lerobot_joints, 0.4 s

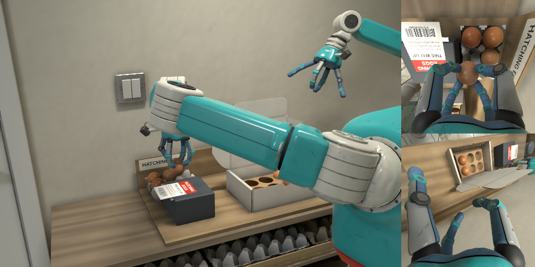R joints 96 57 -57 88 117 -85 35, 490 -131 1169, 6 49 -87, 91 33 25, 126, tips 0 -90 114, 20 0 123, 0 92 112, -20 0 123. L joints 96 56 -90 68 -73 85 66, 575 315 990, 0 0 -100, 80 60 0, 33, tips 0 24 122, 24 0 122, 0 -22 121, -22 0 121. Torso joints 415. Camera -304 722 1387, 83 -46 -31, -49 -87 -3
{"right_j1.pos": 96.1, "right_j2.pos": 57.3, "right_j3.pos": -56.7, "right_j4.pos": 87.7, "right_j5.pos": 117.2, "right_j6.pos": -85.5, "right_j7.pos": 34.6, "right_grip.pos": 100, "right_thumb_x.pos": 0.0, "right_thumb_y.pos": -90.4, "right_thumb_z.pos": 113.5, "right_index_x.pos": 19.6, "right_index_y.pos": 0.0, "right_index_z.pos": 123.0, "right_middle_x.pos": 0.0, "right_middle_y.pos": 91.9, "right_middle_z.pos": 111.6, "right_ring_x.pos": -20.1, "right_ring_y.pos": 0.0, "right_ring_z.pos": 123.2, "left_j1.pos": 96.0, "left_j2.pos": 56.2, "left_j3.pos": -90.2, "left_j4.pos": 68.4, "left_j5.pos": -72.9, "left_j6.pos": 84.7, "left_j7.pos": 66.4, "left_grip.pos": 27, "left_thumb_x.pos": 0.0, "left_thumb_y.pos": 24.4, "left_thumb_z.pos": 121.7, "left_index_x.pos": 24.3, "left_index_y.pos": 0.0, "left_index_z.pos": 121.6, "left_middle_x.pos": 0.0, "left_middle_y.pos": -22.5, "left_middle_z.pos": 121.4, "left_ring_x.pos": -22.2, "left_ring_y.pos": 0.0, "left_ring_z.pos": 121.1, "t1.pos": 415.1}

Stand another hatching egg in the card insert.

{"right_j1.pos": 96.0, "right_j2.pos": 57.3, "right_j3.pos": -56.6, "right_j4.pos": 87.7, "right_j5.pos": 117.2, "right_j6.pos": -85.5, "right_j7.pos": 34.6, "right_grip.pos": 100, "right_thumb_x.pos": 0.0, "right_thumb_y.pos": -90.8, "right_thumb_z.pos": 113.8, "right_index_x.pos": 20.4, "right_index_y.pos": 0.0, "right_index_z.pos": 123.3, "right_middle_x.pos": 0.0, "right_middle_y.pos": 91.7, "right_middle_z.pos": 111.7, "right_ring_x.pos": -20.2, "right_ring_y.pos": 0.0, "right_ring_z.pos": 123.2, "left_j1.pos": 103.4, "left_j2.pos": 62.7, "left_j3.pos": -88.8, "left_j4.pos": 87.3, "left_j5.pos": -69.9, "left_j6.pos": 88.1, "left_j7.pos": 80.8, "left_grip.pos": 15, "left_thumb_x.pos": 0.0, "left_thumb_y.pos": 18.3, "left_thumb_z.pos": 119.3, "left_index_x.pos": 11.9, "left_index_y.pos": 0.0, "left_index_z.pos": 116.7, "left_middle_x.pos": 0.0, "left_middle_y.pos": -12.1, "left_middle_z.pos": 116.8, "left_ring_x.pos": -12.0, "left_ring_y.pos": 0.0, "left_ring_z.pos": 116.8, "t1.pos": 415.1}
